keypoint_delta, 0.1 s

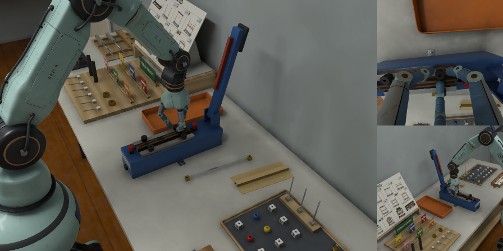R -41 759 965, 0 100 1, 99 0 -11, 28, tips 0 -22 146, 19 11 146, -19 11 146. Base. Camera 863, 0 62 78, 100 0 0

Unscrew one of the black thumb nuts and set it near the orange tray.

R499499501531500503472500496t500508497i491495495m509495495
